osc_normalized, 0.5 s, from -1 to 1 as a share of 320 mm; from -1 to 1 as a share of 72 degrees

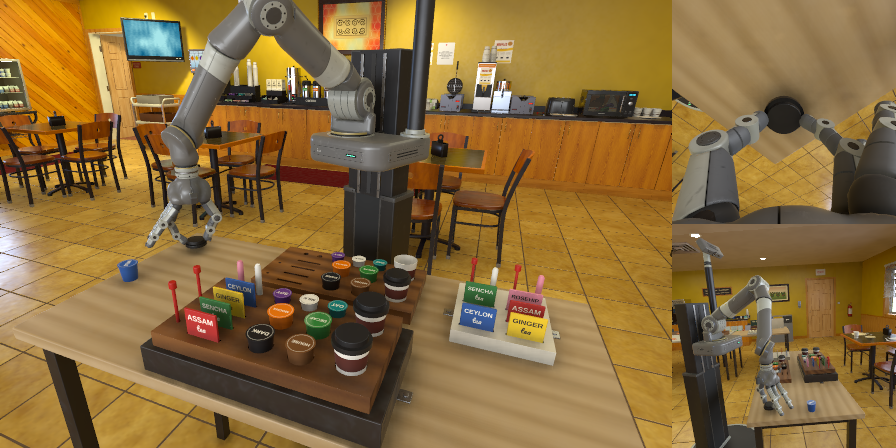R 505 -204 43, 0 0 -100, 91 -41 0, 42, tips 0 -34 176, 30 118 163, 0 32 178, -30 114 166. Base. Camera 1004 790 478, -70 -62 -36, -67 74 1

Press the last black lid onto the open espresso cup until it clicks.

[-0.083, 0.204, 0.206, -0.001, -0.002, -0.013, 0.64, 0.000, 0.000, 0.000, 0.000, -0.038, 0.025, 0.000, 0.000, 0.000, 0.000, -0.028, 0.017, 0.000, 0.000, 0.000]
